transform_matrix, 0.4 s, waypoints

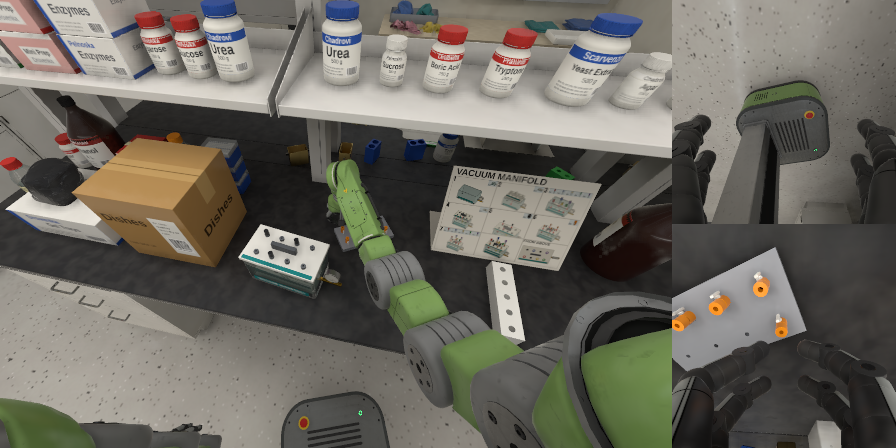R 686 -115 986, 25 -5 -97, 18 98 0, 24, tips 19 -20 146, 18 20 147, -18 20 147, -18 -20 147. L 98 436 694, -7 -28 -96, 97 -26 0, 126, tips 18 74 147, 18 -74 147, -18 -74 147, -18 74 147. Base. Head -8 51. Camera 109 -10 1685, 61 -9 -78, -14 -99 0
right matrix: -0.952 0.179 0.247 0.686 0.172 0.984 -0.048 -0.115 -0.252 -0.003 -0.968 0.986; gripper: 0.024; thumb: 0.019 -0.020 0.146; index: 0.018 0.020 0.147; middle: -0.018 0.020 0.147; ring: -0.018 -0.020 0.147
left matrix: 0.247 0.966 -0.074 0.098 0.924 -0.258 -0.284 0.436 -0.293 0.002 -0.956 0.694; gripper: 0.126; thumb: 0.018 0.074 0.147; index: 0.018 -0.074 0.147; middle: -0.018 -0.074 0.147; ring: -0.018 0.074 0.147
base: 0.000 0.000 0.000
head: -0.141 0.898

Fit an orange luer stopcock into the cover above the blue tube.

right matrix: -0.950 0.178 0.256 0.687 0.171 0.984 -0.050 -0.117 -0.261 -0.004 -0.965 0.958
left matrix: 0.247 0.966 -0.073 0.098 0.924 -0.258 -0.283 0.436 -0.293 0.002 -0.956 0.694
